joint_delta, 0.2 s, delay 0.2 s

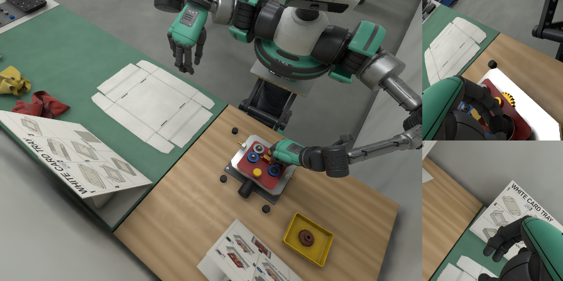R joints 119 52 -65 109 83 -104 55, 468 -179 359, 0 0 -100, 100 -1 0, 23, tips 15 28 124, 24 66 126, 6 66 125, -10 40 66, -21 39 60. L joints 104 57 -93 98 128 -77 -71, 456 159 111, 0 0 -100, 33 95 0, 17, tips 15 -30 124, 25 -62 125, 6 -61 125, -10 -43 56, -22 -42 52. Torso joints 220. Base. Camera 842 97 766, -43 -24 -87, -53 85 3

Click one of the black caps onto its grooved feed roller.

R500498499498499500500500t500500500i500501500m500500500l500499500 L489501497501494508494485t504469487i497516494m500515492r500500500l501500499 B500500500
